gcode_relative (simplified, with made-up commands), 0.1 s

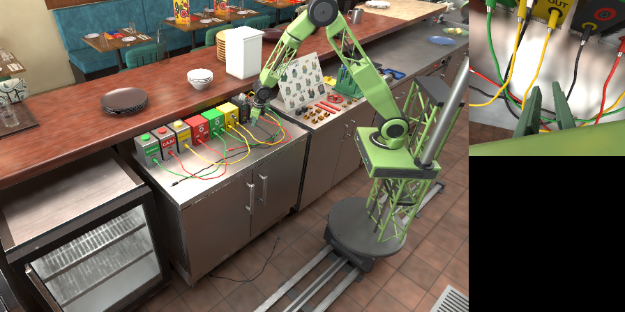R 770 -90 943, 15 -12 -98, -24 -97 8, 21. Base. Camera 760 1443 1913, 6 -79 -61, -100 -7 -1

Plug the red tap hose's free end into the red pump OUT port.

G91 G1 X7.4 Y17.2 Z-0.9 A1.3 B0.0 C4.1 S20.8
